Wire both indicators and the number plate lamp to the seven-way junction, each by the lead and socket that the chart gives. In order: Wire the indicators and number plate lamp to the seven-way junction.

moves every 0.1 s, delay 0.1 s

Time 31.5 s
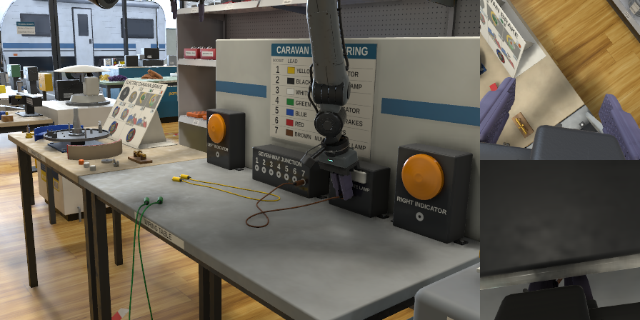C512 R570594572525595519561500421013e541457534 L448473759499586551598510486094e390456670

R497499498
R497499498
hold
hold
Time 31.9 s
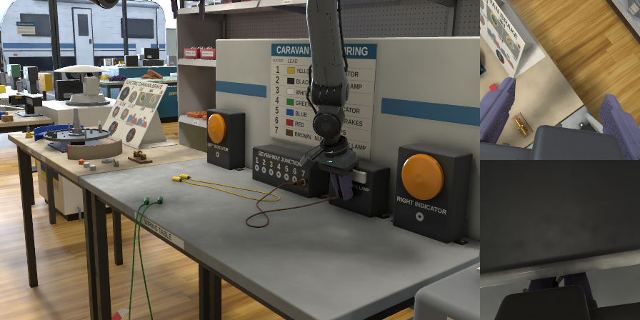C512 R570594572526594520560500420013e541457533 L449473760499586551599510486094e390456670

R497499497500500500517
hold
hold
hold
hold
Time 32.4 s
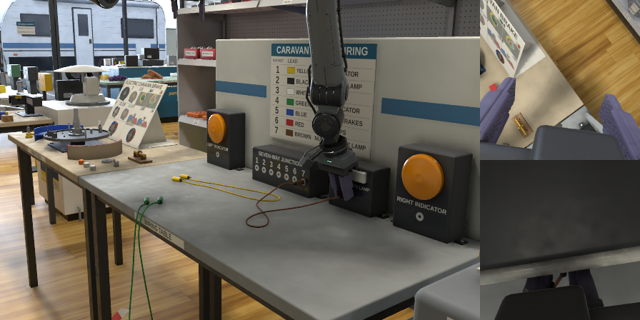C512 R569594571526594520560500420030e540457533 L449473759499586551598510486094e390456670

hold
R497494499
R492484496
R484477499500496500500
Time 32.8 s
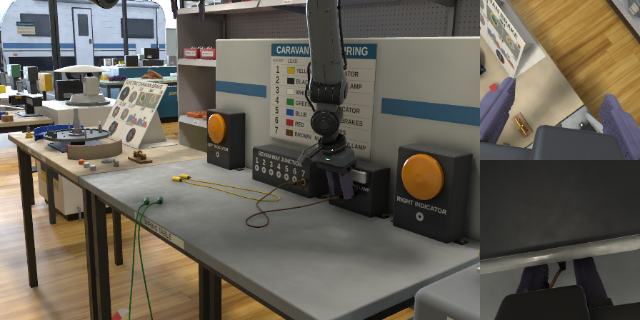C512 R567591570526594520560500420030e541454530 L449473760499586551598510486094e390456670

R473477510500490500500
R466483521500485500500
R465492527500482500500
R465497528500482500500
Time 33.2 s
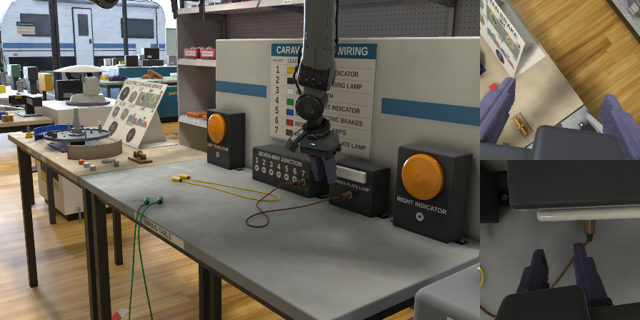C512 R554583578522594525576500435030e542448527 L449473760499586551599510486094e390456670

R465497529500482500500e502504511
R465497529500481500500e502504512
R466497530500481501500
R465498528500482501500
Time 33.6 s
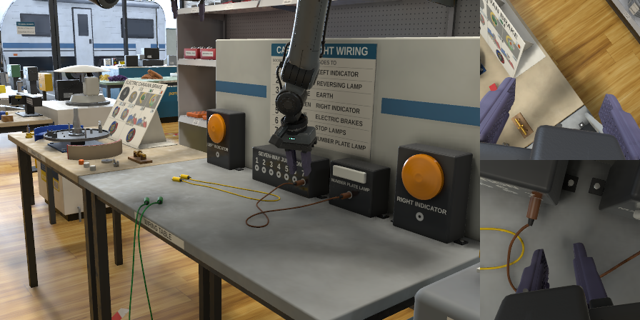C512 R538582590514594530591500459030e542451532 L449473760499586551599510486094e390456670

R466498528500482500500
R466499528500482500500
R465499529500482500500
R465499528500481500500
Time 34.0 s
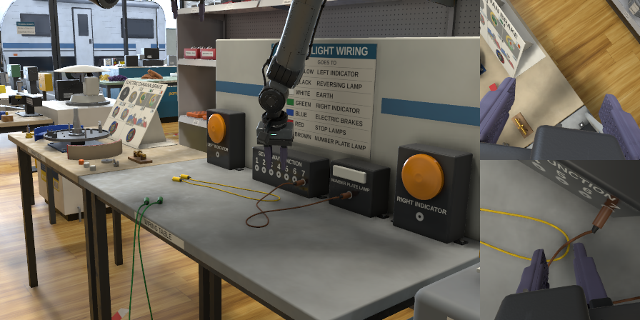C512 R522581603505594533599500486030e542455538 L449473760499586551599510486094e390456670

R465500528500481500500
R466501528500482500500e498511526
R466501528500482500500
R466501528500482500500
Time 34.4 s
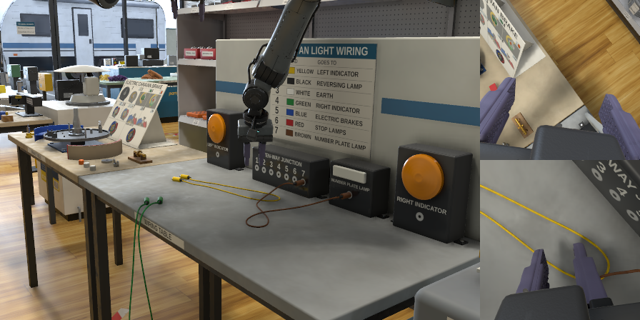C512 R507581615496594533599499515030e541460549 L449473760499586551599510486094e390456670

R465502527499482500500
R465503527499482500500
R465503527500482500500e491511534
R465503527500481500500e489509536
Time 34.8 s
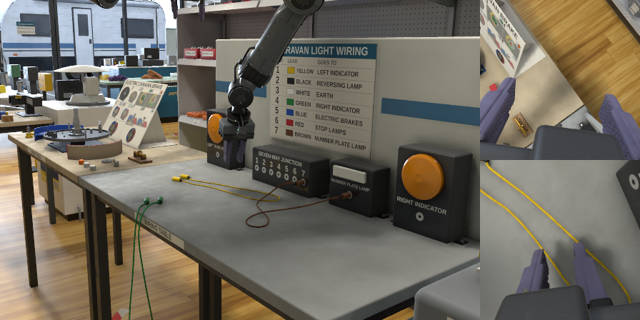C512 R491583627487595530591500541030e537466562 L449473760499586551599510486094e390456670

R466504527500481500500e487510535
R466504527500482501500e484510535
R466504527500482500500e482509536
R466504527500482500500e479508537
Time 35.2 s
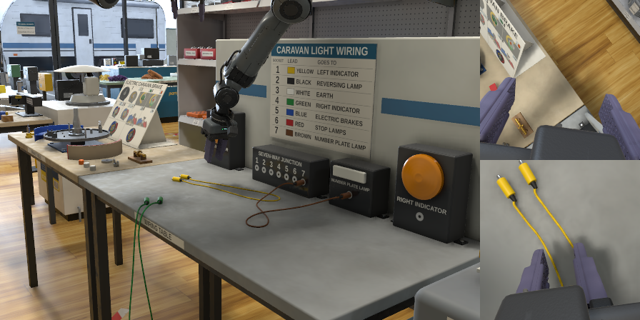C512 R475585639479594525575500566030e530470578 L449473760499586551599510486094e390456670

R465505526500482500500e477507538
R469506524500484500500
R475510520500487500500
R483511513500492500500
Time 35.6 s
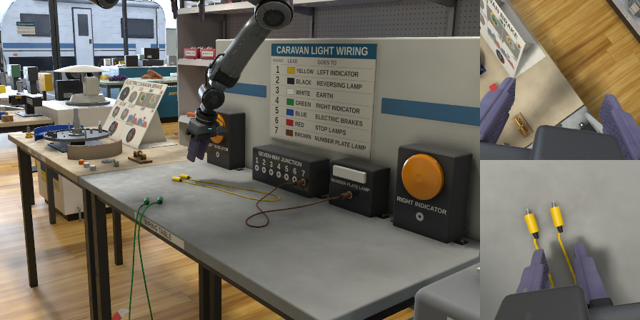C512 R461588649473594519557500582030e519474593 L449473760499586551599510486094e390456670

R491510506500497500500
R497506502500499500500
R500502500
hold
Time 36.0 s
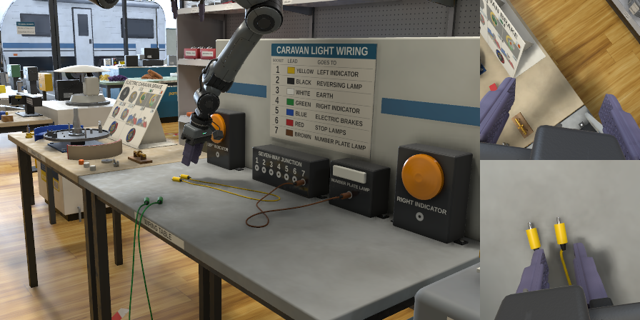C512 R459591651472594518554500584030e515476595 L449473760499586551599510486094e390456670

hold
R498507502
R496513504
R494517504500501500500
R496518504
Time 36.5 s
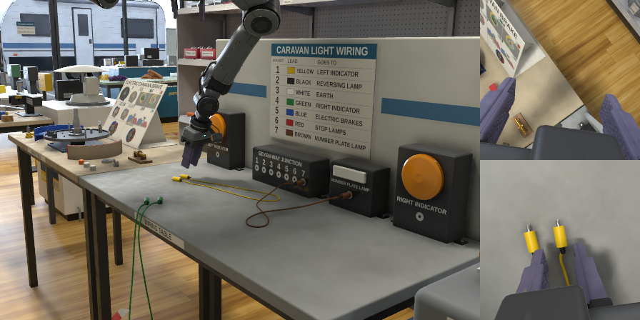C512 R458595652472594518555500584030e511479596 L449473760499586551598510486094e390456670

R496517504
R496514504
R497511502
R498508501
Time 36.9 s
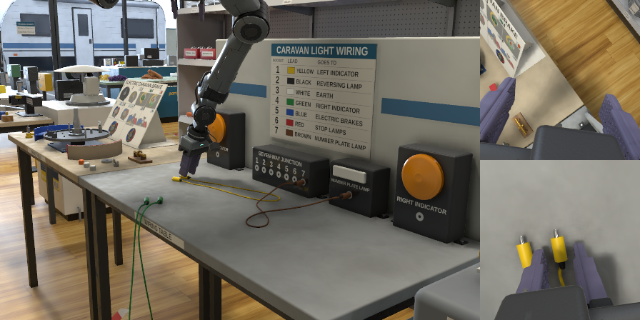C512 R456602653473594518555500583030e506483597 L449473760499586551598510486094e390456670

R499505501
R499503501
R500502500
hold
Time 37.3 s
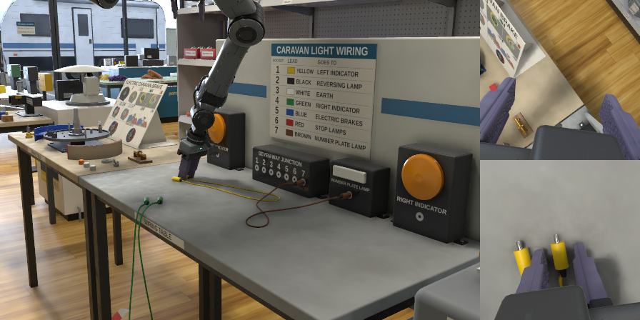C512 R455604654473594518555500583030e504484598 L449473760499586551599510486094e390456670

R500500500500500500470
hold
hold
hold
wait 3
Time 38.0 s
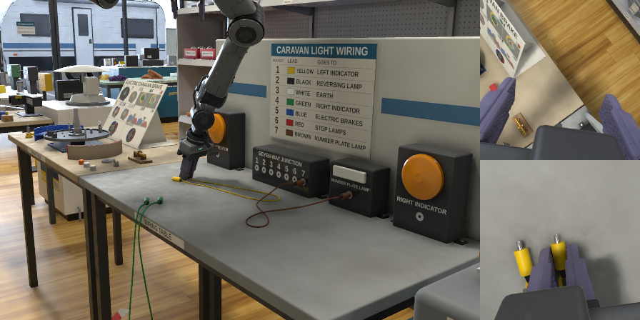C512 R455604653473594518555500583014e504484597 L449473759499586551598510486094e390456670

hold
hold
hold
R500488500500501500500
R501476500500502500500e518486499
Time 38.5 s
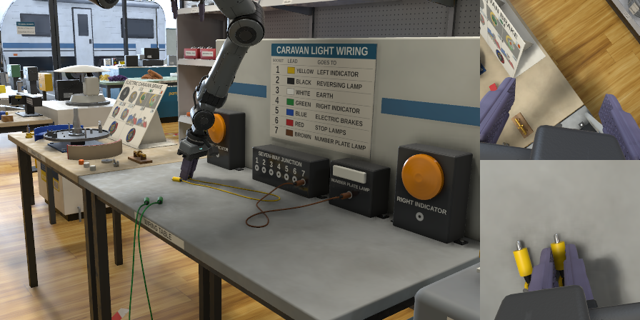C512 R455603653473594518555500583014e504484598 L449473760499586551598510486094e390456670

R508472499500508500500
R512475497499514500500
R514482496499517500500
R514489497500518500500
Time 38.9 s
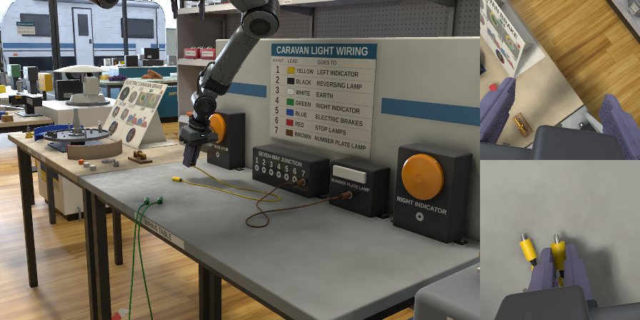C512 R460591653477595523570500571014e515478593 L449473759499586551598510486094e390456670

R514493496500518500500
R515494496500518500500
R516494496500518500500
R515494496500518500500e509498488
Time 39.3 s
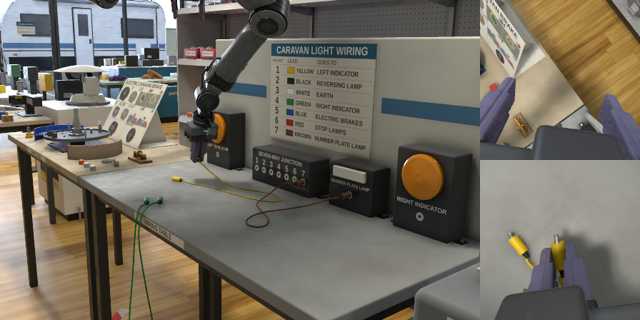C512 R467588651484595528587500549014e520478585 L449473760499586551599510486094e390456670

R515494496500517500500
R515494497501517500500
R515495496500518500500
R515495495500518500500
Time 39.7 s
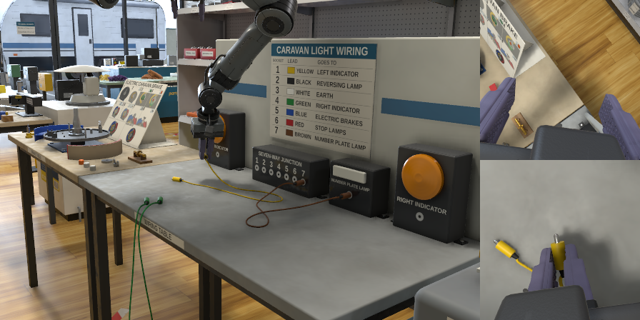C512 R473585649492595532597500523014e523478580 L449473759499586551599510486094e390456670

R516496496500518500500
R515496496500518500500
R515496495500518499500e503500492
R515497495500518499500e503500493
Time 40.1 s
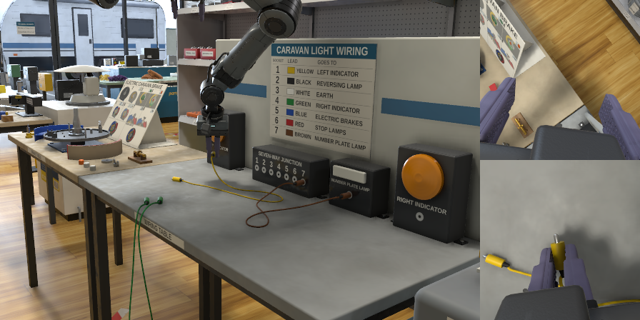C512 R480583647502595532600500495014e525478575 L449473760499586551599510486094e390456670

R515497496500517500500e502501492
R515497495500517500500e501502492
R516498495500518500500e501502492
R515498495500518500500e500503493
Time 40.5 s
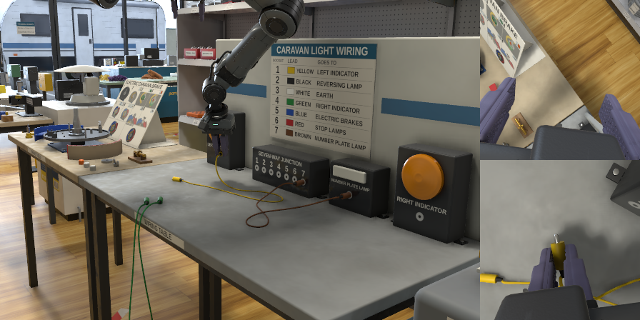C512 R487582645510595531595500469014e526479572 L449473760499586551599510486094e390456670

R515498495500518500500e499503494
R515499495500518500500
R515499495500518500500
R515499494500518499500
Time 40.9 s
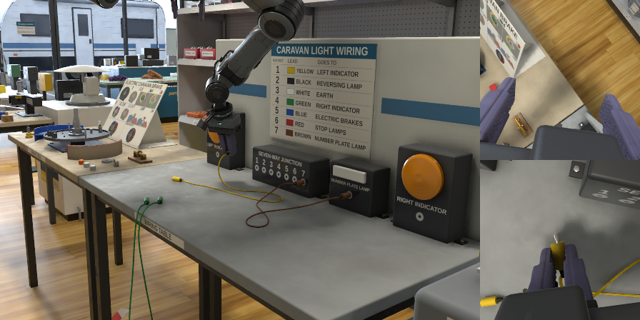C512 R493581644517595528584500446014e526480570 L449473760499586551599510486094e390456670

R516499495500518499500
R516499496500517500500
R516500498500515500500
R515501500500511500500e499501502
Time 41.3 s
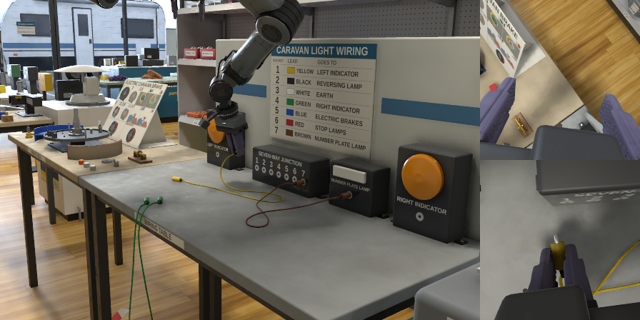C512 R501581642525594522565500424014e524483567 L449473760499586551599510486094e390456670

R511501503500506500500
R508501504500503500500
R504501502
R501500501
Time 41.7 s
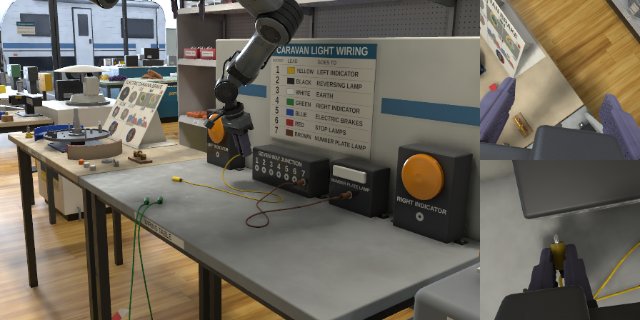C512 R505582643526594520560500420014e524483568 L449473760499586551599510486094e390456670

hold
hold
R500510500
R500520500
R501527501
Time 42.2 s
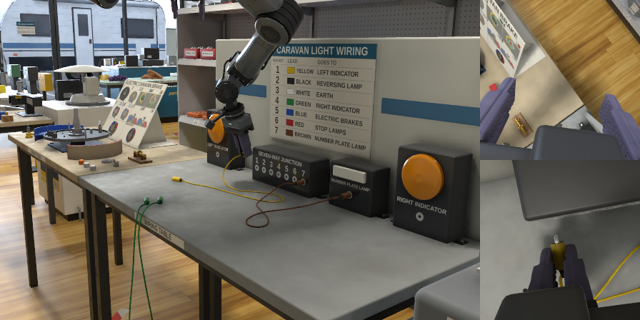C512 R505585643526594520560500420014e522484569 L449473760499586551599510486094e390456670

R503527502
R504518504
R505507503
R505501503
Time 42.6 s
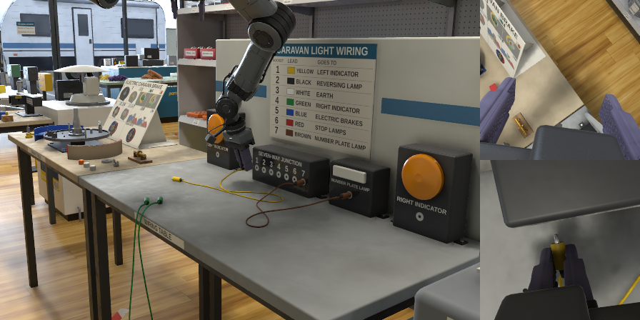C512 R506594644526594520560500420014e519487571 L448473760499586551598510486094e390456670

R504500502
R503500503
R504500503
R505499503
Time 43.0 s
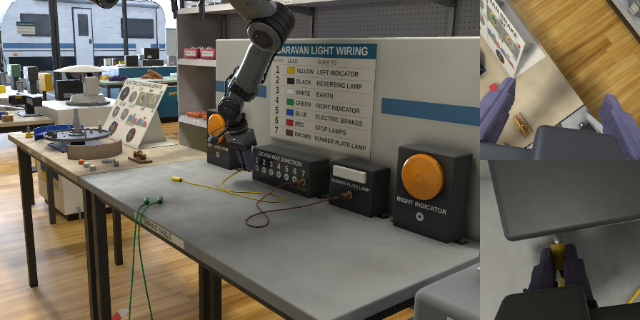C512 R508594645526594520560500420014e519486572 L449473760499586551598510486094e390456670

R504499503e502497504
R506498505
R507497506
R509497507
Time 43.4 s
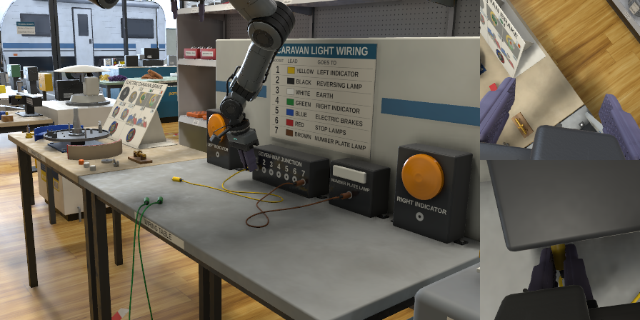C512 R509594646526595519560500420014e520486573 L448473759499586551598510486094e390456670

R510497508
R512497509
R513497510
hold
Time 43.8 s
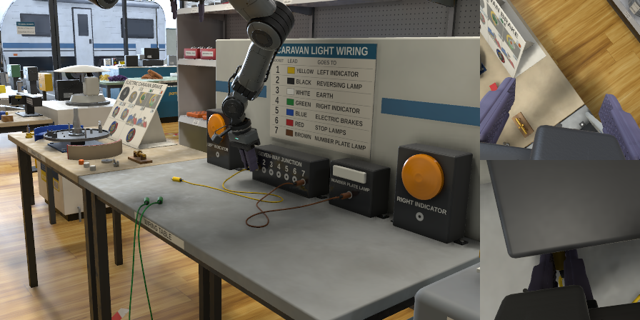C512 R510594647525595519561500421014e519485574 L448473759499586551598510486094e390456670

hold
R507497505
R503497503
R499498500
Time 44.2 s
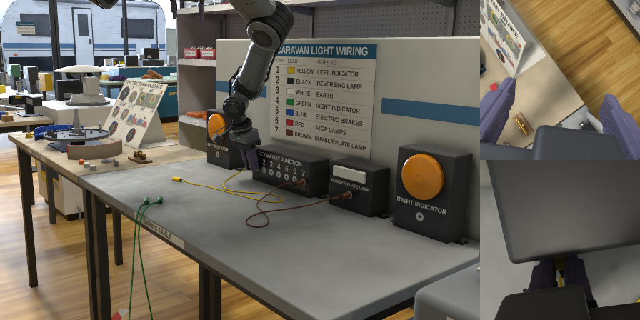C512 R510594647525595519560500420014e519486574 L448473759499586551598510486094e390456670

R497499498
R496499498
hold
hold
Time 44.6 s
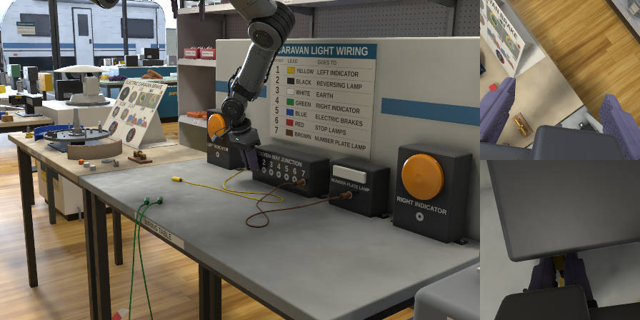C512 R510594647526594520560500420014e519486573 L449473760499586551599510486094e390456670

R496499498500500500517
hold
hold
R496499497
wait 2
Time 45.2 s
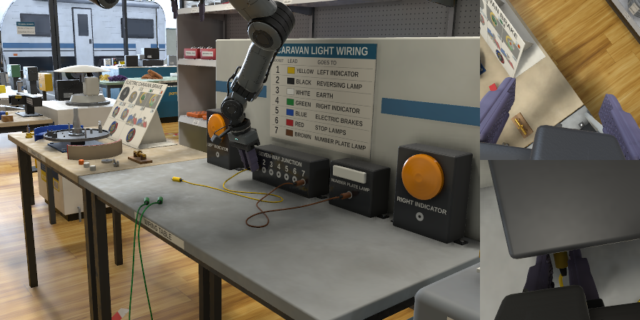C512 R509594646526594520560500420031e519486573 L449473759499586551598510486094e390456670

R498494498
R493484495500499500500
R487478494500494500500
R482479495501488500500e513488492
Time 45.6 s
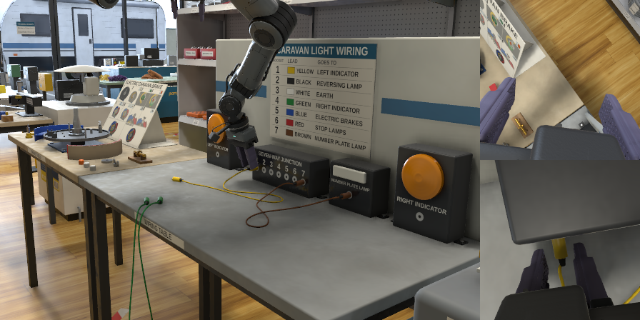C512 R507589645526594521562500421031e522484569 L449473760499586551599510486094e390456670

R480484497502484500500
R482491499502482500500
R484496500503481501500
R485497501503481501500
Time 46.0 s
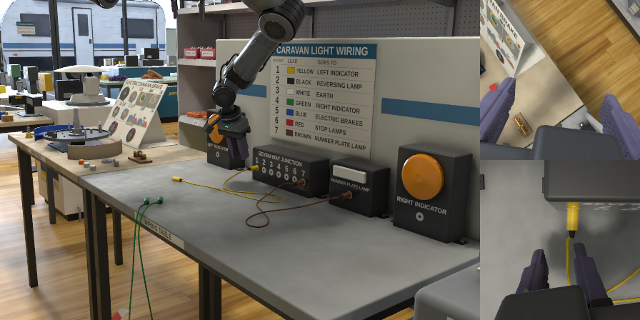C512 R499583644520594529579502439031e527480567 L449473760499586551598510486094e390456670

R485497500502482500500
R484497501502482500500
R484498501503481500500e506493501
R485499500503481500500e505493501
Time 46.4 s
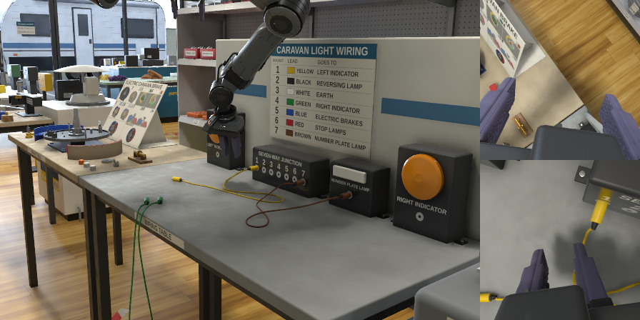C512 R492582644510592537593504464031e529477567 L449473760499586551598510486094e390456670

R485498500503482501500e504494501
R484499500502482501500
R484500500502482500500
R483500500503482500500
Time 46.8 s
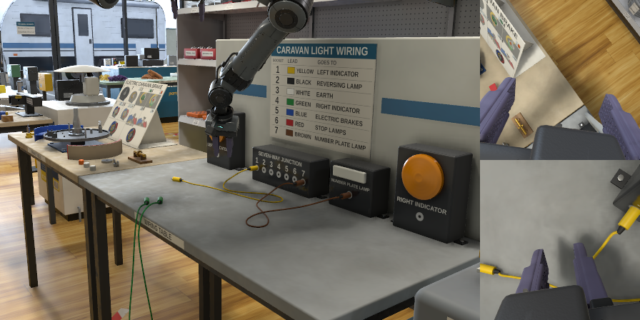C512 R485582644498591541600506492031e531475567 L449473760499586551599510486094e390456670

R484501499503481500500
R485501500502481500500
R484502500502482500500
R484502499503482501500
